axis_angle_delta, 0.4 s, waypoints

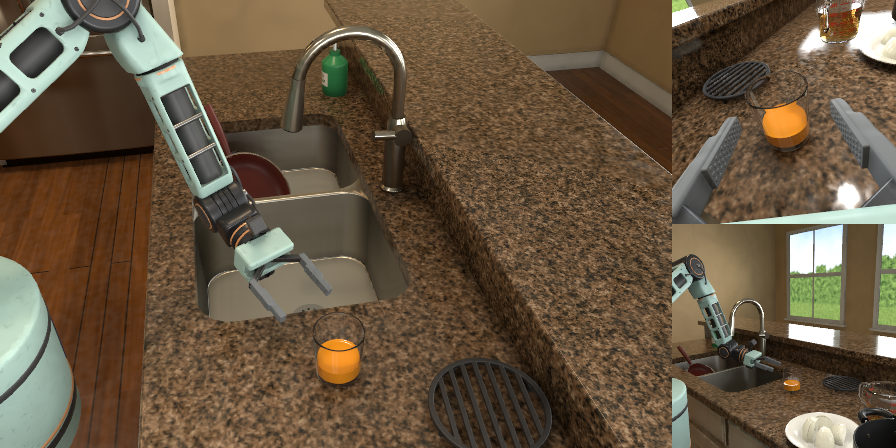R 371 -418 105, -28 -93 -26, -96 29 0, 80. Camera -175 -826 764, 67 43 -60, 54 -84 1

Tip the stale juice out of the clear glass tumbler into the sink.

position: -0.5 -4.9 -6.7
